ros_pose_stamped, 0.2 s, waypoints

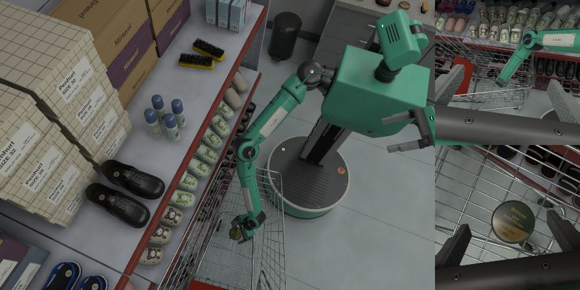R 643 -302 546, 28 -31 -91, -74 -67 1, 100. L 385 14 1399, 28 -76 -58, -95 -14 -27, 110. Camera 980 -288 2141, -43 -17 -89, -39 92 1
right_pose: {position: {x: 0.6429, y: -0.3016, z: 0.5458}, orientation: {x: 0.894, y: -0.394, z: 0.194, w: 0.089}}
right_gripper: {position: 0.1000}
left_pose: {position: {x: 0.3851, y: 0.0140, z: 1.3986}, orientation: {x: 0.632, y: -0.626, z: 0.412, w: 0.196}}
left_gripper: {position: 0.1100}

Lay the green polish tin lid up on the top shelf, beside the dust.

right_pose: {position: {x: 0.6405, y: -0.3041, z: 0.5206}, orientation: {x: 0.893, y: -0.399, z: 0.192, w: 0.084}}
left_pose: {position: {x: 0.3849, y: 0.0141, z: 1.3983}, orientation: {x: 0.632, y: -0.626, z: 0.413, w: 0.196}}
